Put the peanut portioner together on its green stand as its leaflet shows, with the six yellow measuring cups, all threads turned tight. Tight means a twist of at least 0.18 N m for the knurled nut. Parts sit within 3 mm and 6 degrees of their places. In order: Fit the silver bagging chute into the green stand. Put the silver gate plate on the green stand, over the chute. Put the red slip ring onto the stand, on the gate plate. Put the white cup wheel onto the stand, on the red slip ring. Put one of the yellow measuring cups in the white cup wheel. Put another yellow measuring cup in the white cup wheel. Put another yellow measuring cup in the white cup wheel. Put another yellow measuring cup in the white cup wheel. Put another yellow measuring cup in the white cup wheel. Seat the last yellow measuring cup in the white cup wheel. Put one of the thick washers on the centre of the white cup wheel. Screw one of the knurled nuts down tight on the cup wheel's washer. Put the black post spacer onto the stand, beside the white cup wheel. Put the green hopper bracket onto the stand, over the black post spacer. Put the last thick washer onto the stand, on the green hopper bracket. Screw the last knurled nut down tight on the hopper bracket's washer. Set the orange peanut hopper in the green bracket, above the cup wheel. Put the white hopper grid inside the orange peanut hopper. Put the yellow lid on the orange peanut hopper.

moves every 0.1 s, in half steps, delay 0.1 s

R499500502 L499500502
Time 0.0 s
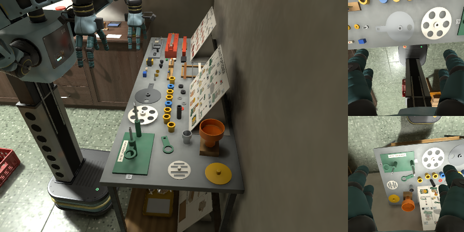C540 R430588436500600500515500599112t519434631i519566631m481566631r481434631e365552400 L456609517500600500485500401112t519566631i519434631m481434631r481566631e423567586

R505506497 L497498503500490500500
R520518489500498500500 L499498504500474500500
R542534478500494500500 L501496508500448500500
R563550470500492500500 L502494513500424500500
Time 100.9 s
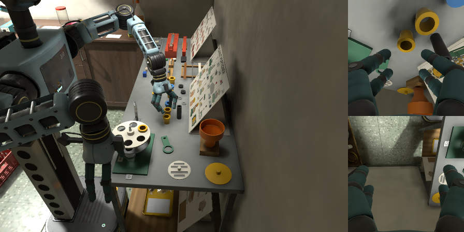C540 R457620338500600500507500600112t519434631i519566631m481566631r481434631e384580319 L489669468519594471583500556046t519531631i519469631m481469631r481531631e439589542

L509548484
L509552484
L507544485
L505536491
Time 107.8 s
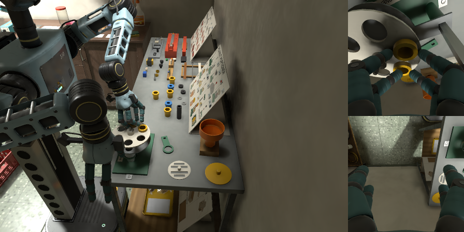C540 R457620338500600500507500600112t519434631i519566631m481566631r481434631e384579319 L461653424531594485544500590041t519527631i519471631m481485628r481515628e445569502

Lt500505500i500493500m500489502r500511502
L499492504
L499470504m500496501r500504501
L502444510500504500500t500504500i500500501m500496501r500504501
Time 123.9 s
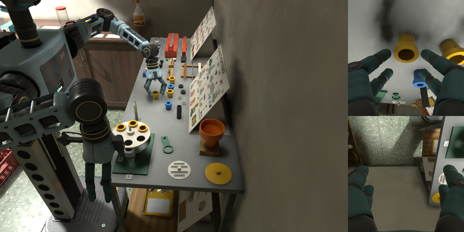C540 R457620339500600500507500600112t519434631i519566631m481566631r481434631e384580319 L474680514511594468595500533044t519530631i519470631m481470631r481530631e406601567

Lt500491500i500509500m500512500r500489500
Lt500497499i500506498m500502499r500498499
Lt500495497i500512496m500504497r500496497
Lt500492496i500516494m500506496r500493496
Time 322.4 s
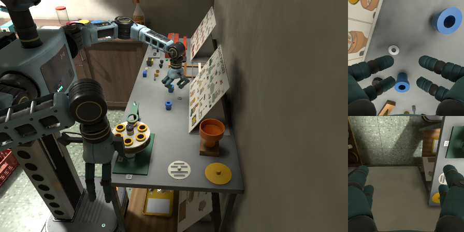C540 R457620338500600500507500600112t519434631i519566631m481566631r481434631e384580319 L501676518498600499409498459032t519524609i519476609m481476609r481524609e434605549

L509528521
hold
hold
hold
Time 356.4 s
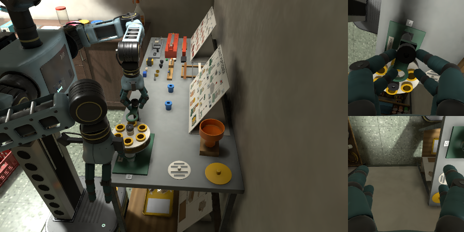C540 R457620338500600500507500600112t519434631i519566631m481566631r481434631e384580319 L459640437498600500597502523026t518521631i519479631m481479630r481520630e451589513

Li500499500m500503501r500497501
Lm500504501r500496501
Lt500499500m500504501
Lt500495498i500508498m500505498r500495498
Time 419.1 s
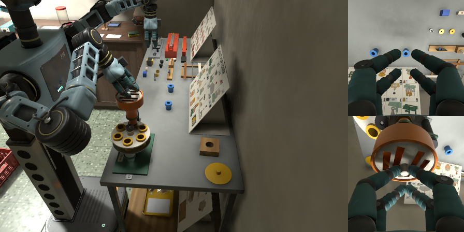C540 R460618427549586513477499597008t518486631i519510631m481505631r481494631e434593347 L470621538500600499507501600015t519516631i519485631m481485631r481515631e404592567

R497514497i499490496
R497514497i499490496
R498514499i499490496
R498514499i499490496
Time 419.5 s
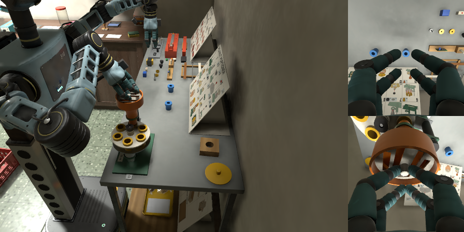C540 R460620427549586513477499597008t518486631i519510631m481505631r481494631e433594346 L470621538500600499507501600015t519516631i519485631m481485631r481515631e404592567

R497514497i499490496
R497512497i499490495
Ri499490495
Ri499490496
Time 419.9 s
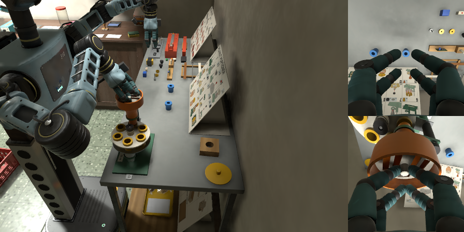C540 R460622427549586512477499597008t518486631i519510631m481505631r481494631e433595346 L470621538500600499507501600015t519516631i519485631m481485631r481515631e404592567

Ri499491496
Ri499491496
Ri498490496
Ri498490496
Rt500504499i499494498m500493497r500507497
Rt500501499i500499499m500498499r500502499
Rt500498500i500502500m500502500r500498500
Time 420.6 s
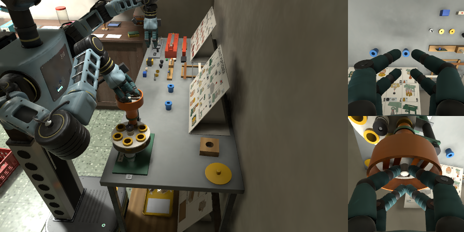C540 R460623427549586513477499597008t518486631i519510631m481505631r481494631e433595346 L470621538500600499507501600015t519516631i519485631m481485631r481515631e404592567

Rt500496500i500503500m500504500r500496500
Rt500494500i500506500m500508500r500492500
Rm500511500r500491500
Rt500500501
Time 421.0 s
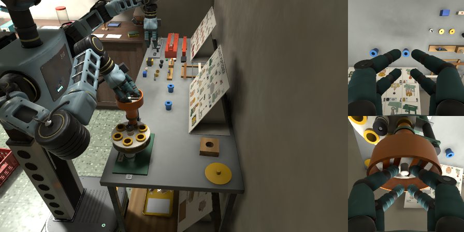C540 R460623427549586513477499597018t518481631i519515631m481511631r481488631e433595346 L470621538500600499507501600015t519516631i519485631m481485631r481515631e404592567

Rt500502501
R497492497i500503501r500498500
R497472497t500501500
R500444497t500497500i500504500m500503500r500496500
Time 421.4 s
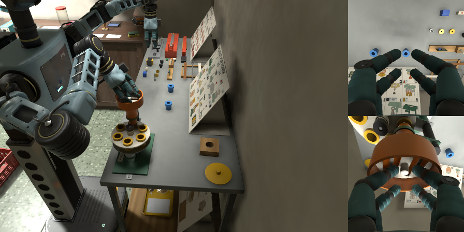C540 R460622427549586513477499597019t518482631i519518631m481518631r481483631e433595346 L470621538500600499507501600015t519516631i519485631m481485631r481515631e404592567

R508412494
R523406486500502497500
R557442470501504496500
R586492455501506493500
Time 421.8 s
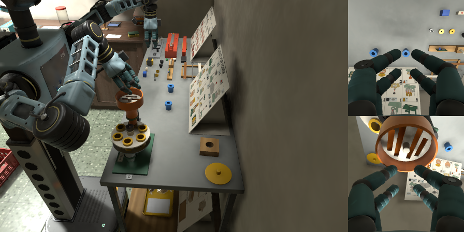C540 R462610426549586512478499597025t518479632i519521631m481521631r481479631e434590347 L470621538500600499507501600015t519516631i519485631m481485631r481515631e404592567

R606536444501508493500
R612564441502508491500
R608580442502508491500
R604592444501506490500
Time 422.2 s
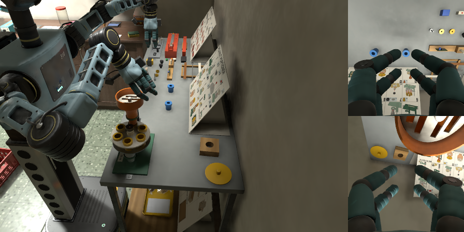C540 R479615418552585511481498598026t518479632i519521631m481521631r481479631e431594343 L470621538500600499507501600015t519516631i519485631m481485631r481515631e404592567

R599596446499506492500
R598600447499506492500
R598600447499506492500e492538493
R598600447499506492500
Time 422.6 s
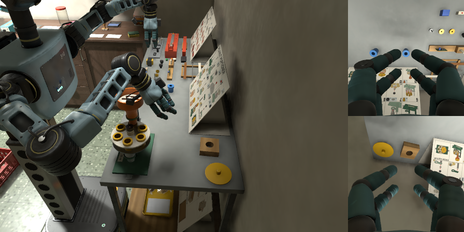C540 R493627411555583510484499599026t518479632i519521631m481521631r481479631e429602340 L470621538500600499507501600015t519516631i519485631m481485631r481515631e404592567

R598600447501506490500
R598600447501506490500
R598600447501506490500
R598600447499506492500
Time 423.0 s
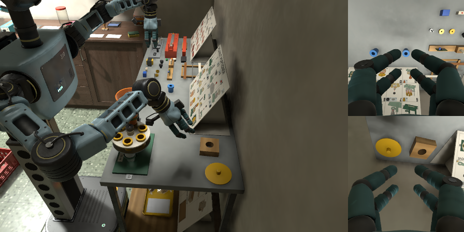C540 R511645402559581508488499599026t518479632i519521631m481521631r481479631e428608340 L470621538500600499507501600015t519516631i519485631m481485631r481515631e404592567

R598600447499506492500
R597600449499508492500
R594598452499506492500
R582594457499506492500
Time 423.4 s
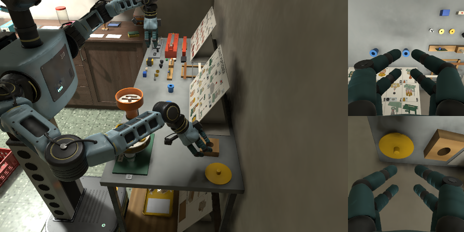C540 R528660394561579506491499600026t518479632i519521631m481521631r481479631e431614345 L470621538500600499507501600015t519516631i519485631m481485631r481515631e404592567

R559582469
R534564479
R515542489
hold
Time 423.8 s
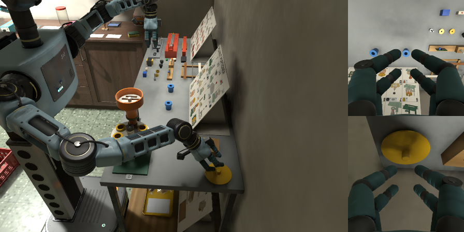C540 R537672390563577505493500600026t518479632i519521631m481521631r481479631e434619352 L470621538500600499507501600015t519516631i519485631m481485631r481515631e404592567

hold
hold
hold
hold
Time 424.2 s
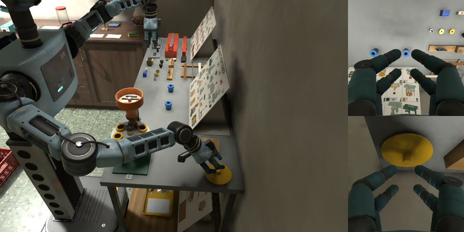C540 R538674389564577505493500600026t518479632i519521631m481521631r481479631e434620353 L470621538500600499507501600015t519516631i519485631m481485631r481515631e404592567

R507514501
R519528503500500497500
R527538505
R530540505
R526534504
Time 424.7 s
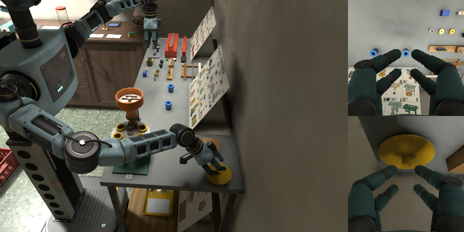C540 R540678390564576505493500600026t518479632i519521631m481521631r481479631e436622357 L470621538500600499507501600015t519516631i519485631m481485631r481515631e404592567

R520528501
hold
hold
hold
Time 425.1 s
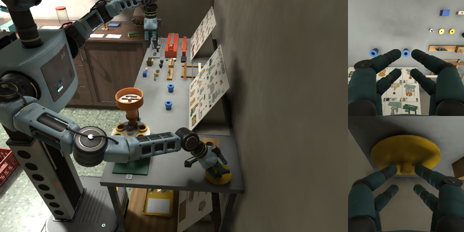C540 R544683390565576505493500600026t518479632i519521631m481521631r481479631e438623364 L470621538500600499507501600015t519516631i519485631m481485631r481515631e404592567

R498500499t500506500i500495500m500494500r500505500
hold
Rt500506500m500494500r500505500
Rt500506500i500495500m500494500r500505500
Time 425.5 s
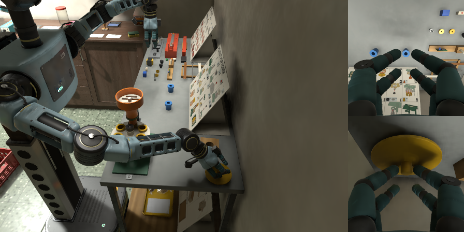C540 R545683390565576504493500600019t518483632i519518631m481517632r481482631e438623364 L470621538500600499507501600015t519516631i519485631m481485631r481515631e404592567

Rt500506500i500495500m500494500r500505500
Rt500501500i500501500m500494500r500505500
Rt500500499m500494500r500505500
Rm500494500r500505500
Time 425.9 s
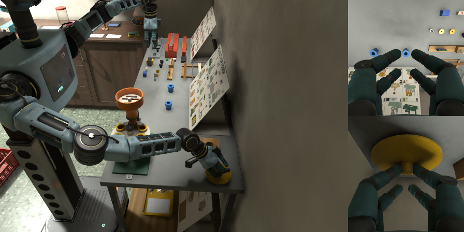C540 R545683390565576504493500600014t518486632i519517632m481511632r481487631e438623364 L470621538500600499507501600015t519516631i519485631m481485631r481515631e404592567

Rr500505500
Rr500505500
Rt500504499i500496499m500496498r500504498
Rt500507497i500491497m500491495r500508495
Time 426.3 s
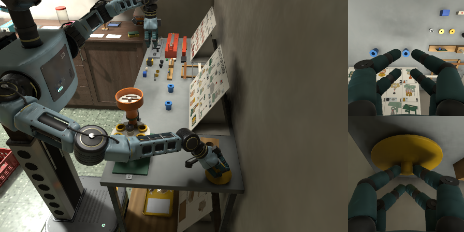C540 R545683390565576504493500600015t518486631i519517631m481506632r481492632e438623364 L470621538500600499507501600015t519516631i519485631m481485631r481515631e404592567

Rt500510496i500486495m500486492r500512493
Rm500487493
Rt500505498i500491497m500492496r500507497
Rt500503499i500495499m500495498r500504498
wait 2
R497496497
R497490497
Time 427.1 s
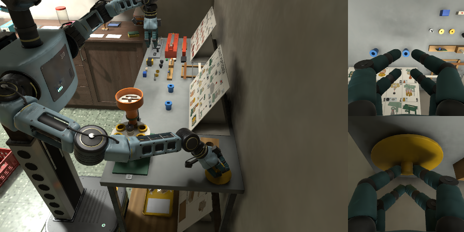C540 R545683390565576504493500600013t518487631i519516631m481505631r481492630e438623364 L470621538500600499507501600015t519516631i519485631m481485631r481515631e404592567

R497484497
R496474499
R490454502500498500500
R479432506500494500500e494470461
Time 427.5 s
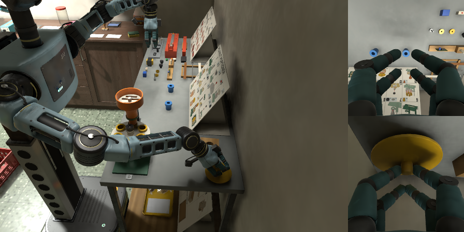C540 R545681390565576504493500600013t518487631i519516631m481505631r481492630e438623363 L470621538500600499507501600015t519516631i519485631m481485631r481515631e404592567

R456412515500484500500e484462433
R432400524500472500500t500504499i500492497m500493497r500506498
R414394532502464501500t500505498i500491496m500492496r500508497
R403392536502458501500t500506498i500490496m500491496r500509496
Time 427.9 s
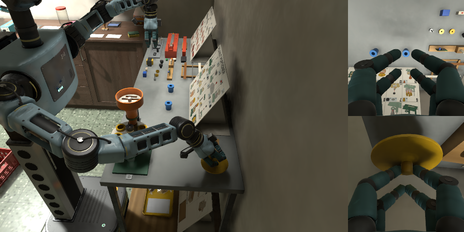C540 R538668393564576510484501599013t518487631i519516631m481504631r481492631e436618354 L470621538500600499507501600015t519516631i519485631m481485631r481515631e404592567

R401392539502456501500t500507497i500489496m500490495r500510495
R399392540502456501500t500508497i500488496m500489494r500511495
R398392542502456501500i500487495m500488494r500512495
R399392540500456503500
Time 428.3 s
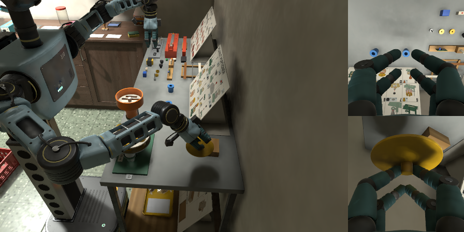C540 R523651399561576524463500593012t518487631i519516631m481504630r481493630e429612342 L470621538500600499507501600015t519516631i519485631m481485631r481515631e404592567

R399392540499456502500
R399394540499454502500
R398392542502454501500e478464476
R399394540502454501500e480460477
